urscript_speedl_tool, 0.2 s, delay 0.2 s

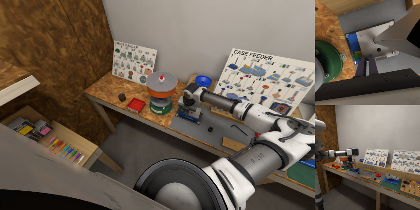R 191 609 458, 10 98 17, 88 -1 -47, 9. Base. Camera 670, 0 77 64, 100 0 0

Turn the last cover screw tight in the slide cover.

speedl(in_tool([-0.003, 0.003, 0.000, -0.23, 0.03, 1.23]), a=5)
rq_move(242)
set_base([0.000, 0.000, 0.00])
